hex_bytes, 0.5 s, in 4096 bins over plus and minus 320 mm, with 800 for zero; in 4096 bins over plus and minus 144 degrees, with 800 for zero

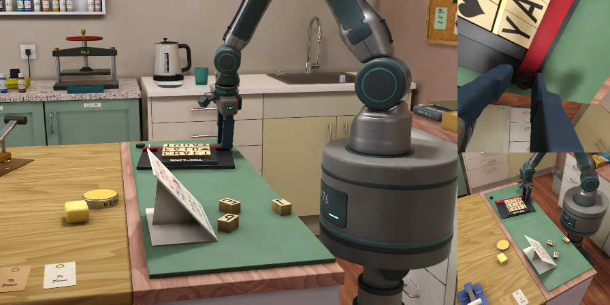R -16 381 1665, -5 98 20, -21 -21 95, 34. Base. Camera 429, 0 24 97, 100 0 0

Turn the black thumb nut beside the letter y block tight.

83180A7F67FF85A6589F9800800800
